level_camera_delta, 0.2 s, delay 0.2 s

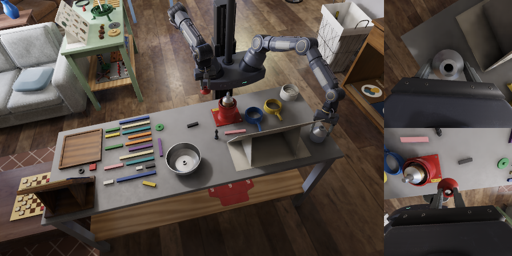R 1 893 989, 0 100 -1, -99 -1 -16, 25. L 623 1098 790, -15 93 -35, -92 0 40, 75. Base. Camera 1151, -6 78 62, 100 8 0

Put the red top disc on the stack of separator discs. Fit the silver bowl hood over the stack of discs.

R593491494500482499475 L500501500500500500490 B500500500
